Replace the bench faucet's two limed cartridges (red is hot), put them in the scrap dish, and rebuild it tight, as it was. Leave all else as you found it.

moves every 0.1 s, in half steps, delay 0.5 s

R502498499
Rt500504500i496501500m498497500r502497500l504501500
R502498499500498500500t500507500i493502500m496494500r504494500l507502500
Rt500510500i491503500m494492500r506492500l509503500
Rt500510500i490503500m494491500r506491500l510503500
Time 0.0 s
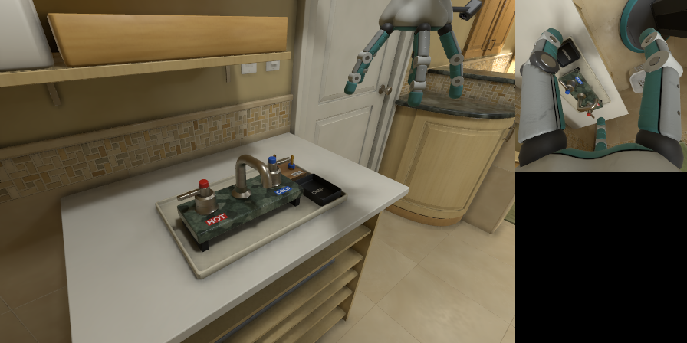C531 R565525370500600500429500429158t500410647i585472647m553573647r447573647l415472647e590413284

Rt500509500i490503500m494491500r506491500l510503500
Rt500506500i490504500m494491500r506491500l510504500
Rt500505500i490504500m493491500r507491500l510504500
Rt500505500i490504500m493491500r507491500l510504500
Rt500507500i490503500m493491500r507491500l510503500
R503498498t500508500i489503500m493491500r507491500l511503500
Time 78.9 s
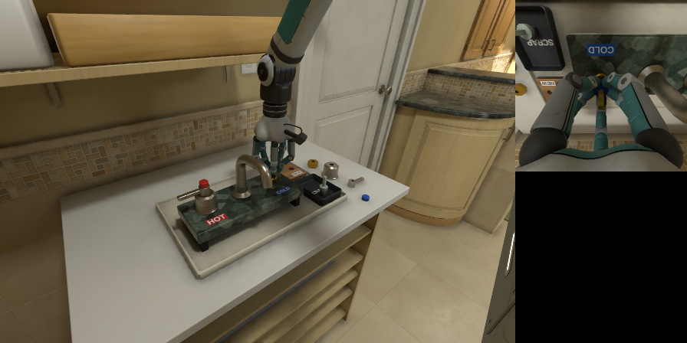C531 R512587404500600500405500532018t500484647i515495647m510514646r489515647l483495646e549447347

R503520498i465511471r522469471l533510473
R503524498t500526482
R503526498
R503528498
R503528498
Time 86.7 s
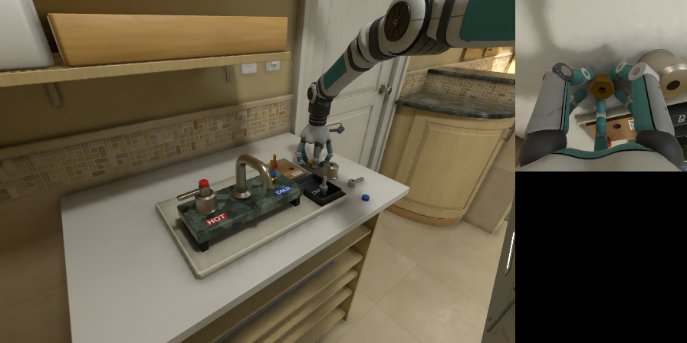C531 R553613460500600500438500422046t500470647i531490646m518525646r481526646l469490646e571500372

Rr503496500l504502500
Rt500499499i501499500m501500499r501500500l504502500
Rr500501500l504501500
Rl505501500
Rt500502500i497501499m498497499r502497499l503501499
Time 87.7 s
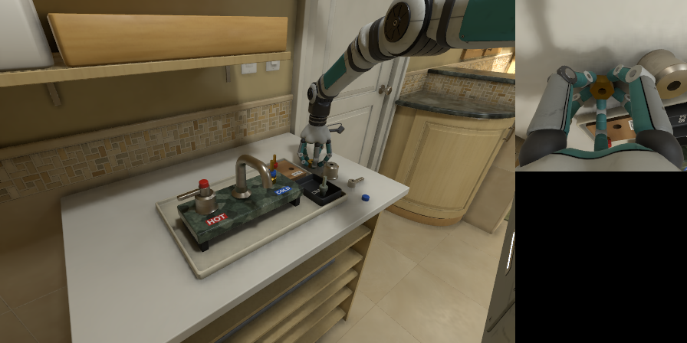C531 R553613460500600500438500422034t500475646i528491647m516521647r486519647l480494647e571500372

Ri487504494
R501494497
R499480496500498500500
R500460493500496500500
R496432486500488500500
R491412472500482500500
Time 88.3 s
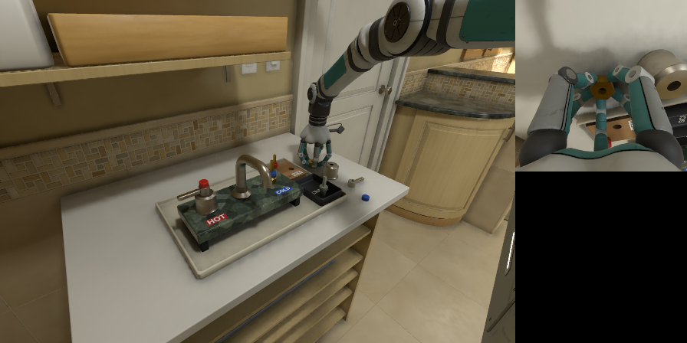C531 R553613460500600500438500422029t500477646i526491647m514520646r488517646l481494646e571500372

R483406456500474500500t500508496i486504494m493489494r508490494l511504494
R478412442500470500500t500509496i484505493m492487493r509489493l513504493
R469420432500466500500t500510495i483505492m491486492r510487492l515505492
R464428425500462500500t500511494i482505491m491485491r510487491l515505491
R459436421497460499500
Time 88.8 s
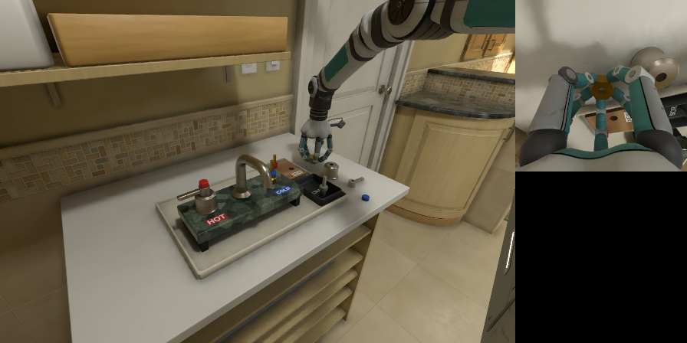C531 R553605458500600500441500419029t500477646i526491646m514520646r488517646l481494646e571491372

R455440422497460499500
R448446422500458500500
R443452422500458500500
R437460424497460499500
R431468426498462501500
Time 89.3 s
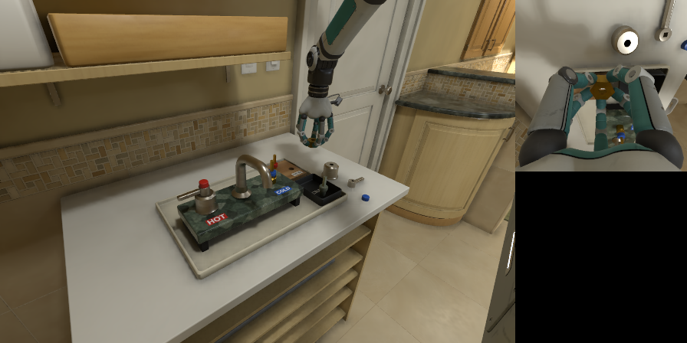C531 R546584443499600501466500406029t500477646i526491646m514519646r488516646l481494646e568461363

R427482426498464501500
R426494429500468500500
R430514436500474500500
R442532445498480501500i481506490l514504492
R465546466498486501500
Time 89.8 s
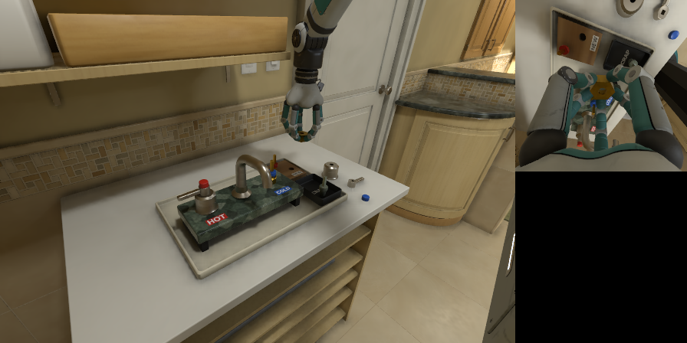C531 R532570423500600500504500400029t500477646i526491646m514519646r488516646l481494645e562443350

R486550486
R499540496500498500500
R502526499t500507497i487505494m494490495r506492496l509503496
R503510501
hold
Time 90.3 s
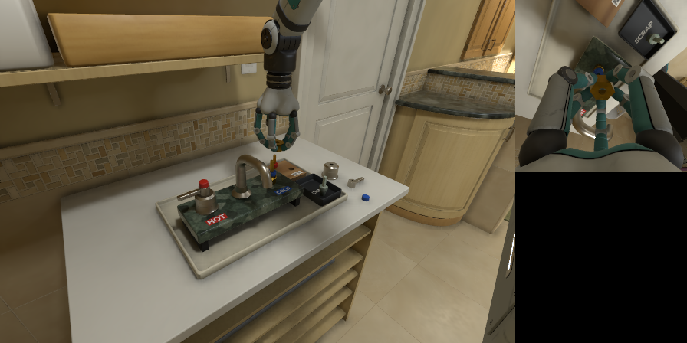C531 R513572406500600500531500405029t500477646i526491646m514519646r488516646l481494645e553440342

Rm494489494r507492495
R502498499
hold
hold
hold
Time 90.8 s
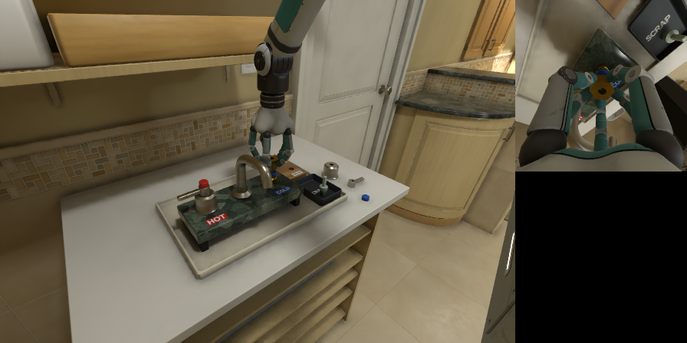C531 R511581404500600500534499406029t500476646i526491646m514519646r488517646l481494646e550445345

hold
R504498499
hold
R503498501
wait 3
R503498498
R503500498
R504504499i486504493l510502495
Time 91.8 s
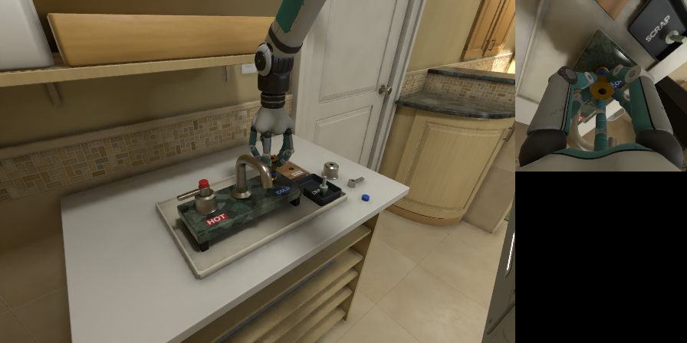C531 R511581404500600500534500406029t500476646i526491646m514519646r488517646l481494646e550445345

R504508499
R502508499
R502508499
R502508499
R502508499
R502508499
R502508499
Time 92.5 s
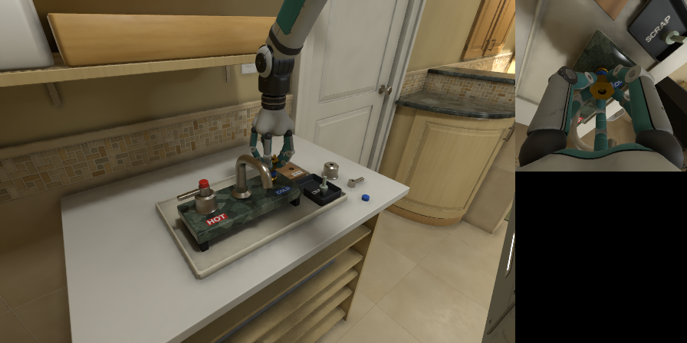C531 R512582404500600500534500406029t500476646i526491646m514519646r488516646l481493646e550445345

R502508499
R502508499
R503510498t500509496i485504493m494487493r508490493l511503494
R503510498t500510495i483505492m493486492r509489492l513504493
R502508499t500511494i481505490m492484491r510487491l514505492
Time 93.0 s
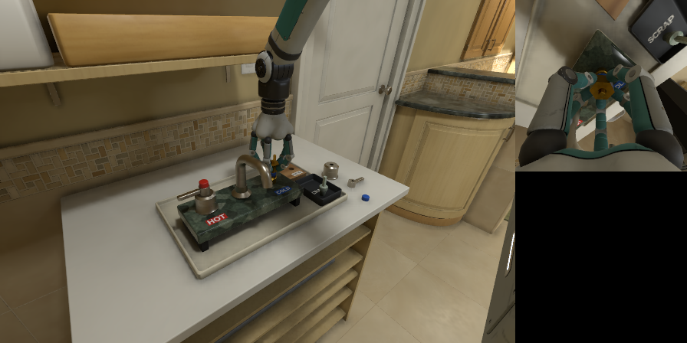C531 R511585404500600500534500406029t500476646i526491646m514519646r488516646l481493646e549447346

R502508499r510488492
R502508499
R502508499i481506491m491485491l514504493
hold
hold
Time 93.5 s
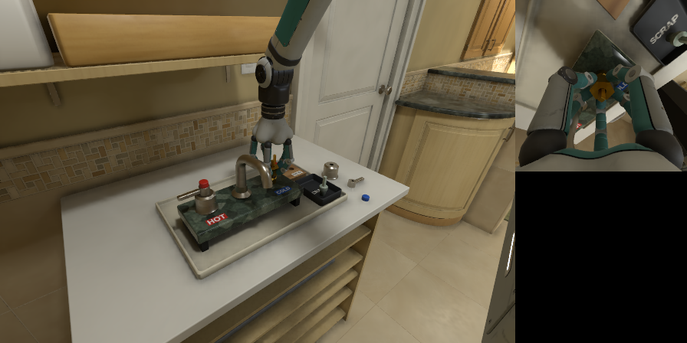C531 R512588404500600500534500406029t500476646i526490646m514519646r488516646l481493646e548449347

R503506501500506500500
R504506499500514500500
R506504501499530503500
R506506501498550501500
R506506501500578500500
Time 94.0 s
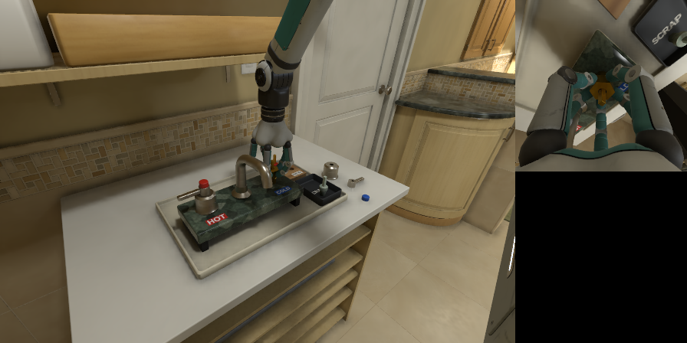C531 R511589404500600500534500406029t500477645i526490646m514519646r488516646l481494646e548450348

R506504501500598500500
R507504500500606500500
R507504500500608500500i482507491r509487492l514503493
R506504498500610500500
R506504498500610500500
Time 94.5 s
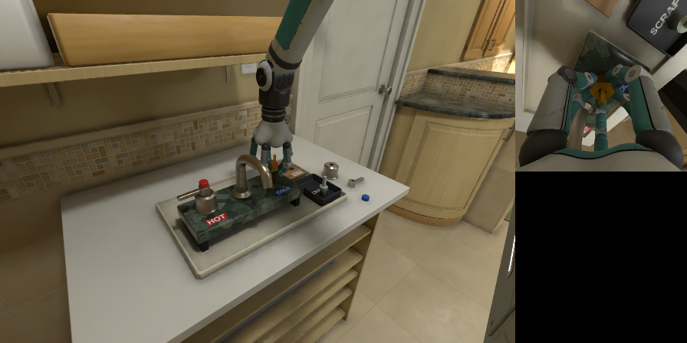C531 R511590404499600500513500401029t500477645i526490646m514519645r488516646l481494646e548450348

R508504497500610500500
R507504496500608500500
R505504497498608501500
R505504497498610501500
R504504495500610500500
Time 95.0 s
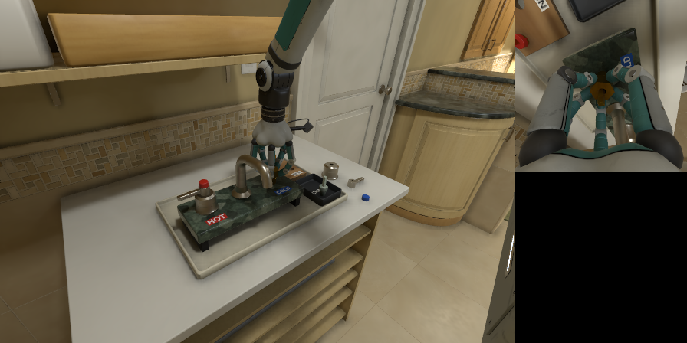C531 R511590404500600501428500431029t500477645i526491646m514519645r488516646l481494646e548450348

R504504495499610498500
R502504496500608500500
R502504496500608500500
R501504494500610500500
R499504496500610500500
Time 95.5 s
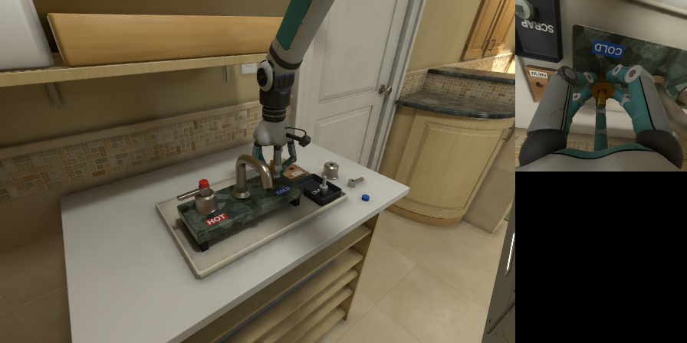C531 R512590405499600501403499523029t500476645i526491646m514519645r488516646l481493646e548450348

R499504496500608500500
R499504498500608500500
R499504498500610500500
R499504498501610502500
R497504499501610502500i482506491m493484492r511488492
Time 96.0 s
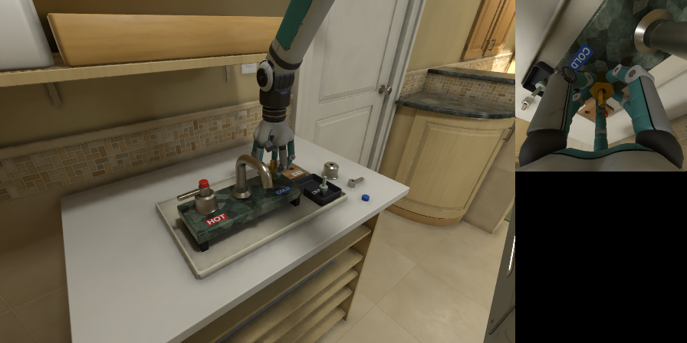C531 R512590405501600501465500594029t500476645i526491646m514519645r488516646l481493646e548450348

R498504501500608500500
R498502501500608500500
R498502501500610500500
R499504503501610502500
R499504503503610501500
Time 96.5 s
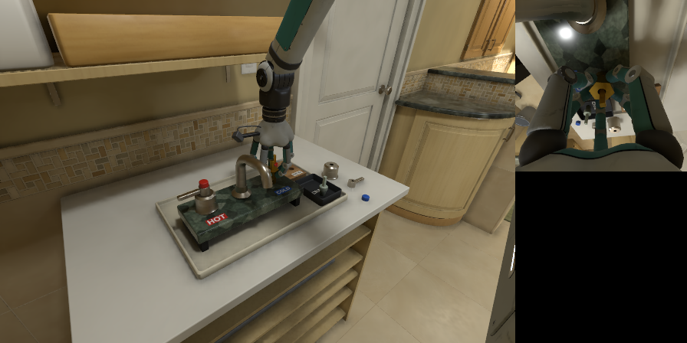C531 R512590404501600500559500581028t500476645i525491646m513519645r487516646l481493646e548450348

R501502504502608499500
R502502503500592500500
R502502503501568502500
R502502503501540502500
R504502502500516500500
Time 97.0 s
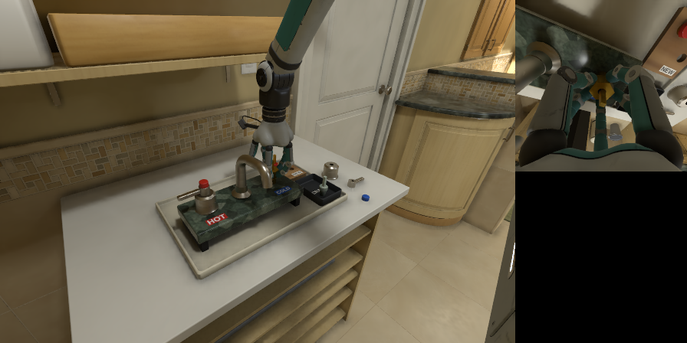C531 R512590404500600499600500495029t500476645i525491646m514519645r488516646l481493646e548450348

hold
hold
R503498501
hold
hold
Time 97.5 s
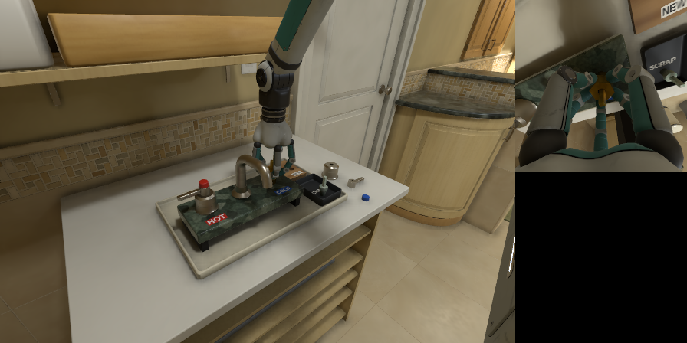C531 R512590404500600500573500431029t500476645i525491646m514519646r488516646l481493646e548450348

hold
R502498499
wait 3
R504500502t499510496i484505492m494486492r509490493l512502494
R505502504500498500500t500504498i493502497m497494497r504496497l505501497
R505504504500496500500t500499500i501500500m500500501r500500501l500500501
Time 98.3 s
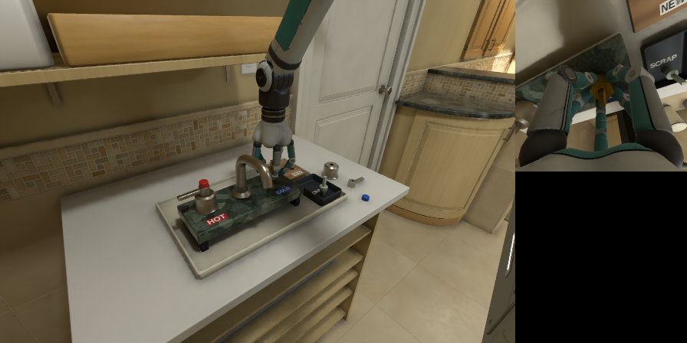C531 R512590404500600499572500430029t500476645i526490646m514519646r488516646l481493646e548450348

R505504504500492500500m501500500r500501500l499500500
R504502502500474500500t500499500m501500500
R504502502500452500500t500499500i501499500m501500499r500500499l500500499
R503500501501424502500t500498500i503499500m502501499r500501499l499500499
R503498501501402502500t500496500m503502499r499503499l497499499
R503498501500392500500t500497500m503502500
R503498501500392500500t500499500i500500501
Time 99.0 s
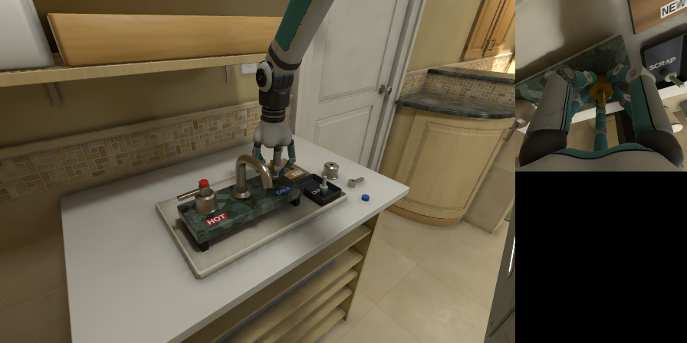C531 R512590404500600499575499434032t500475646i527490646m514520646r486518647l478493647e548450348

R502498499500392500500i499500500r501501499l499500500
R502498499500392500500r501500500
R502498499500392500500r499501500l499500500
R502498499500392500500t500499500i500501500m500501500r498503501l497499500
R502498499500392500500t500498501m500501501l496499501
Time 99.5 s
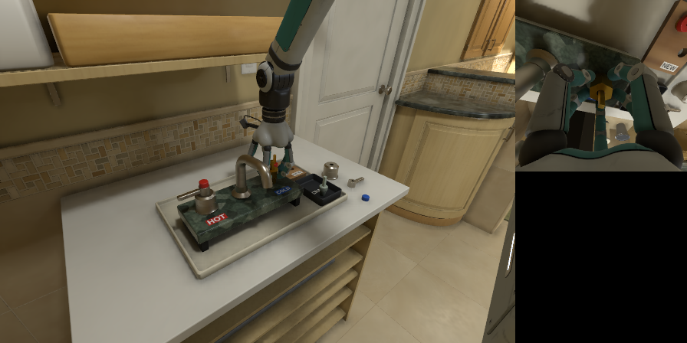C531 R512590404500600500600500507040t500471646i529489646m517523645r484521646l475491646e548450348

R502498499500392500500r498503501
R502498499500392500500m500501501
R502498499500392500500t500499500m500501500
R503498498500392500500i501500500
R503496498500392500500
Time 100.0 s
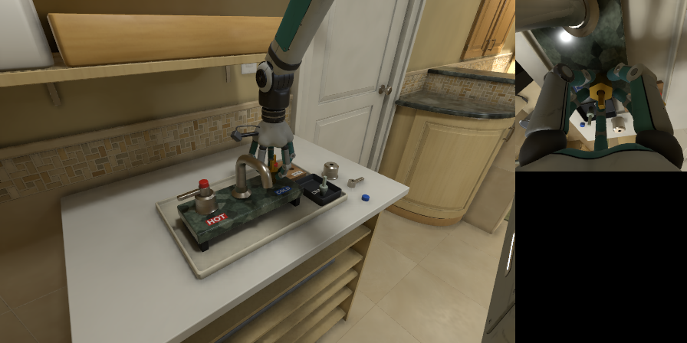C531 R512590404501600500549500587041t500471646i529490646m518523646r483522646l473491646e548450348

R503496501500392500500
R501498502500392500500
R502498499500392500500
R502498499500392500500
R502498499500392500500
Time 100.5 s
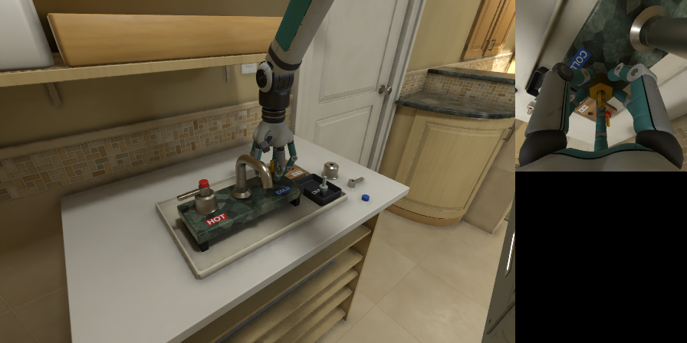C531 R512590404500600501454500589045t500469646i529490646m518525647r482525647l471490647e548450348

R502498499500392500500
R502498499500392500500
R502496499500392500500
R502496499500392500500
R502498499500392500500
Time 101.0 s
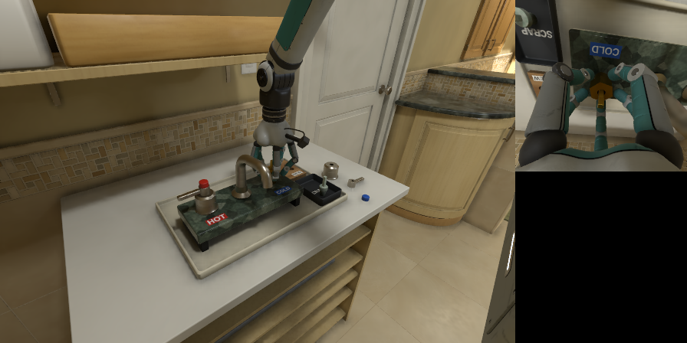C531 R512590404500600500400500510045t500469646i530490646m518525646r482525647l471490647e548450348

R502498499500392500500
R502498499500392500500
R502498499500392500500
R503498498500410500500
R503498498500434500500
